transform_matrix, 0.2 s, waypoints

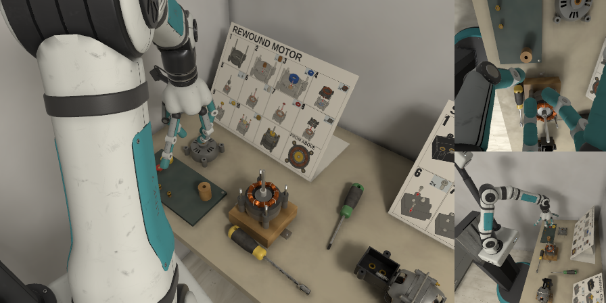R 367 388 220, 0 -1 -100, 69 -72 1, 32, tips 0 -24 147, 113 -36 129, 14 19 146, -14 19 147, -111 -36 130. Base. Camera 70 -178 817, 39 57 -73, 79 -61 -6
matrix: 0.720 0.694 0.003 0.367 0.694 -0.720 -0.010 0.388 -0.004 0.009 -1.000 0.220; gripper: 0.032; thumb: 0.000 -0.024 0.147; index: 0.113 -0.036 0.129; middle: 0.014 0.019 0.146; ring: -0.014 0.019 0.147; little: -0.111 -0.036 0.130
base: 0.000 0.000 0.000

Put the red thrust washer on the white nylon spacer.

matrix: 0.967 0.254 0.000 0.322 0.254 -0.967 -0.004 0.506 -0.001 0.004 -1.000 0.136; index: 0.112 -0.036 0.129; middle: 0.014 0.020 0.147; ring: -0.014 0.020 0.147; little: -0.113 -0.036 0.129
